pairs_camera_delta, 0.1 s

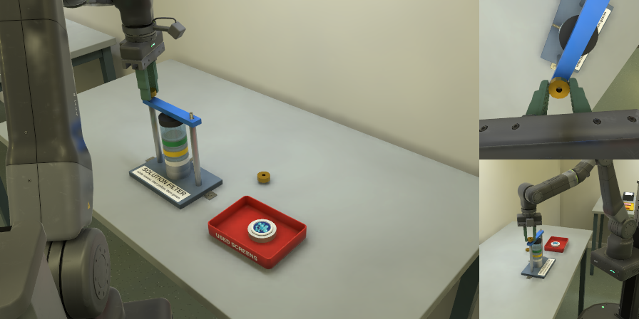R -197 -150 1098, 4 84 55, -29 54 -79, 28. Camera 668, -4 -84 -55

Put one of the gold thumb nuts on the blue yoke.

position x=-1 y=+1 z=+0 rotation rx=+1.2 ry=+25.5 rz=+16.7 grip=-28
